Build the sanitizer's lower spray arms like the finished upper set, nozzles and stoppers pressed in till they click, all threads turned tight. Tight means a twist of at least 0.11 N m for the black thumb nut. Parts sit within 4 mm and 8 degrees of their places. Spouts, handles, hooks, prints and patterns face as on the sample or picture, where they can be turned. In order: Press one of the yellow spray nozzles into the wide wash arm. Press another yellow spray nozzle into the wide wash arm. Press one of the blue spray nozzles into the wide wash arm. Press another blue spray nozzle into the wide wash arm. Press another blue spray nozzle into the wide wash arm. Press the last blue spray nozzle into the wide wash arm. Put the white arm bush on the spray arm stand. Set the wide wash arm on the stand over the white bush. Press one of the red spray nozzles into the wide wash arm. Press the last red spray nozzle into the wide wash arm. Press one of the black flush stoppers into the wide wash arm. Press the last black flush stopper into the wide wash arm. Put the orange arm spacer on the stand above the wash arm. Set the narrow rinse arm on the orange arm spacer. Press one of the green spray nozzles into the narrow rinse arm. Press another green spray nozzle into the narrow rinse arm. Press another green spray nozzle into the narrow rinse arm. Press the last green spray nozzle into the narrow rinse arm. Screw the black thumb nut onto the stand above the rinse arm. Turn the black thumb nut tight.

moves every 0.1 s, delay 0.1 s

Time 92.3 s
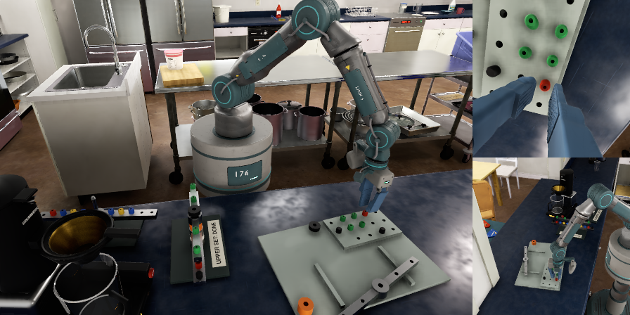C531 R599665449499600501471499596023e552530489

R498511501500500499500
R498513501
R498511501
R500507499
R500503498499500500477
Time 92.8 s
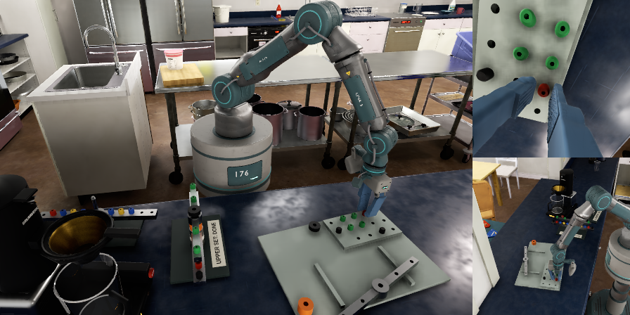C531 R599671449500600501471499596023e553532488

hold
hold
hold
hold
hold
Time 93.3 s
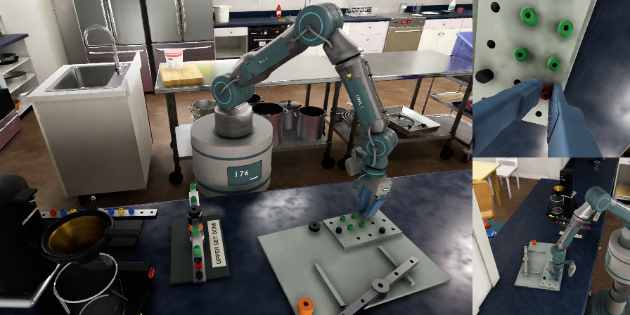C531 R599672448499600500471500596014e554533487

R499497501
R499489501
R496479501
R483470500
R467467499500501500500
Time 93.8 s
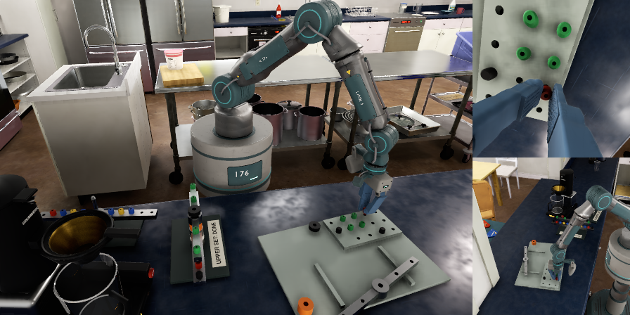C531 R599668449499600500471500596013e552531489

R450472498501502500500
R440479497501503500500
R436482497500503500500
R435482497500503501500
R435482498500503501500
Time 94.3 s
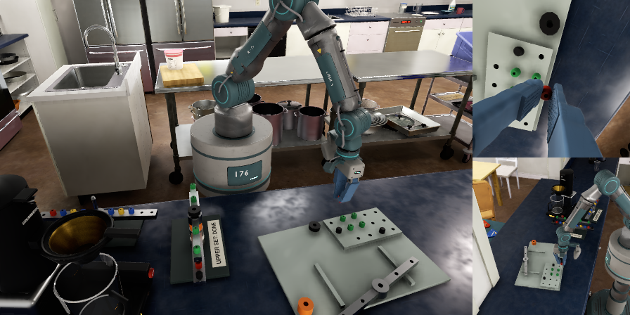C531 R573655447501600500475500597013e534516492

R435483498500503501500
R434483497500503501500
R434482497500503502500
R435482497500503502500
R435483497500503501500
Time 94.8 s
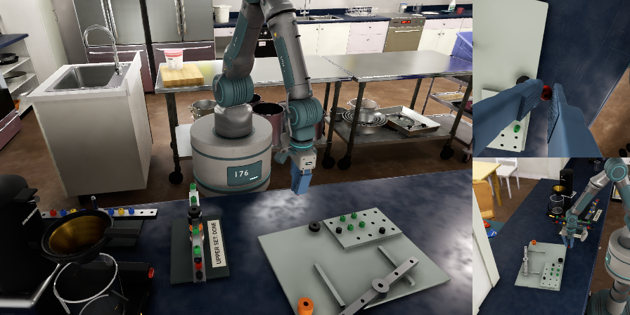C531 R539646446501600500480500598013e513506497

R435483497500503501500
R435483497500503502500
R435482497500503502500
R435483498500503501500
R435483498500503501500
